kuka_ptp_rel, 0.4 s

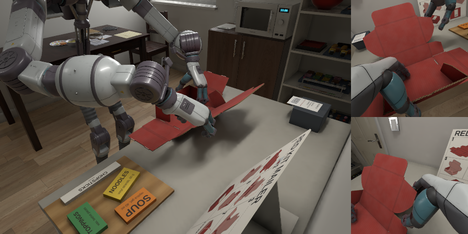R joints 77 35 -56 71 84 -62 19, 846 -135 109, -31 46 -83, 94 29 -19, 61, tips 21 17 153, 30 99 155, 6 99 155. L joints 48 33 -39 111 39 -83 54, 642 74 37, -23 -30 -93, -97 1 24, 96, tips 22 5 152, 30 -115 155, 6 -108 152. Torso joints 516. Base. Camera 1247 -659 565, -57 61 -54, 74 67 -2

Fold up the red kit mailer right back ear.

R: PTP_REL {A1 -1.41, A2 2.03, A3 1.68, A4 -1.24, A5 1.58, A6 0.13, A7 -3.65}
L: GRIP(92.8)
